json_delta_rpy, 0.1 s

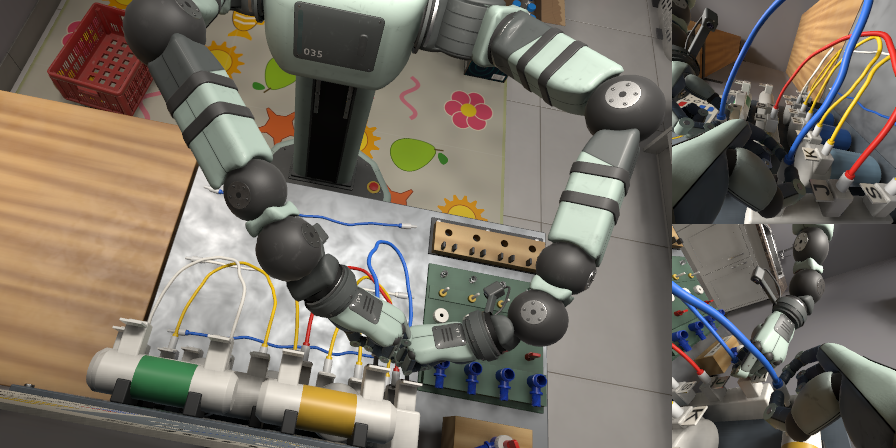R 639 138 330, 41 21 -89, 5 97 25, 2, tips 15 28 90, 17 48 91, 6 38 53, -8 36 46. L 639 191 248, 42 -22 -88, -3 97 -25, 3, tips 16 -28 90, 15 -48 91, 5 -38 52, -8 -37 46. Base. Camera 752 38 956, -41 3 -91, -16 98 10

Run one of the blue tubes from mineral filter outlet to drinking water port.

{"right": {"grip": 0.01}, "left": {"grip": 0.00}}
